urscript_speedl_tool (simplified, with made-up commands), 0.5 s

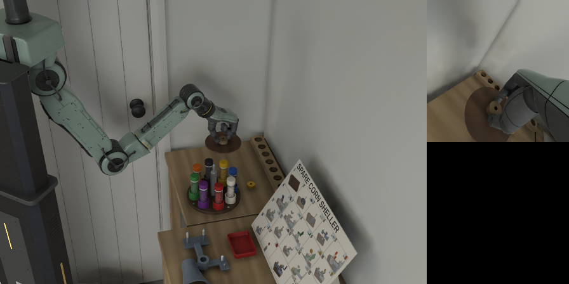R 50 1271 1771, 4 100 2, 91 -5 41, 15, tips 20 32 148, 21 78 150, 8 53 77, -14 50 69. Base. Camera 1415, 1 59 81, 100 -1 0

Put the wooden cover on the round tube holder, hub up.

speedl(in_tool([-0.181, -0.128, -0.097, 0.01, -0.01, 0.12]), a=5)
rq_move(254)
set_thumb([0.000, 0.000, 0.000])
set_index([0.000, 0.000, 0.000])
set_middle([0.000, 0.000, 0.000])
set_ring([0.000, 0.002, -0.002])
set_base([0.000, 0.000, 0.000])
